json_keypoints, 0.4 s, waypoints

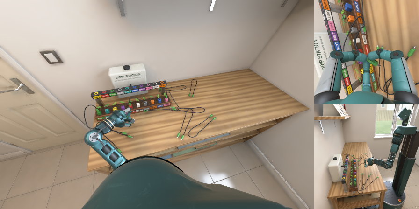R 504 64 154, 57 -42 -70, -38 62 -68, 7, tips 0 -8 133, 11 6 137, -12 7 137. Base. Camera 104 -18 708, 62 -15 -77, -24 -97 0
{"arm": {"points": [434.9, 115.1, 238.7, 508.7, 55.9, 163.6, 498.5, 72.7, 145.2], "thumb": [0.0, -8.2, 133.4], "index": [11.2, 6.5, 137.4], "middle": [-12.3, 7.1, 137.3]}, "base": [0.0, 0.0, 0.000]}

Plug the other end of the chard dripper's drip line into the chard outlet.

{"arm": {"points": [468.5, 199.4, 255.1, 572.3, 148.0, 222.2, 568.6, 155.9, 204.2], "thumb": [0.0, -1.5, 127.8], "index": [-8.7, -5.5, 121.2], "middle": [7.7, -4.9, 121.3]}, "base": [-0.1, 0.0, 0.000]}
